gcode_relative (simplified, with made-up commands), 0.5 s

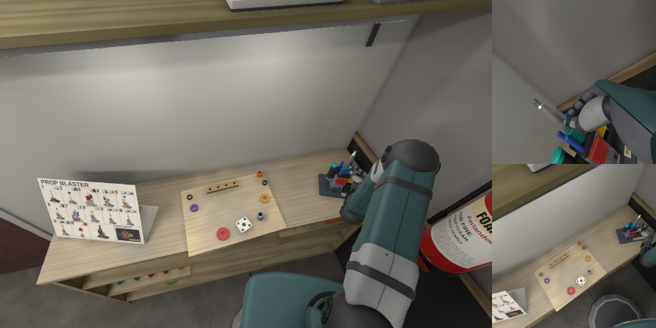R 651 -162 200, 94 32 -12, 31 -95 -7, 0, tips 15 36 124, 16 56 126, 6 44 69. Base. Head 11 51. Camera 15 187 927, 61 12 -78, 19 -98 0

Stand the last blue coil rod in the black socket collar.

G91 G1 X3.3 Y-3.3 Z-6.5 A0.9 B-1.1 C-0.4 S0.0
